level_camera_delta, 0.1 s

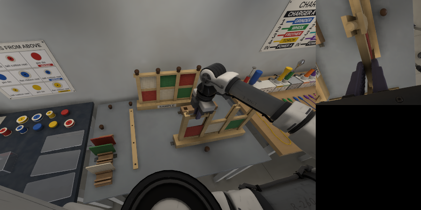R 183 475 365, -1 100 0, 20 0 -98, 13. Base. Head 14 48. Camera 1454, 0 74 67, 100 0 0

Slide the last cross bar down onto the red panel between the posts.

R500544500500500500487 B500500500
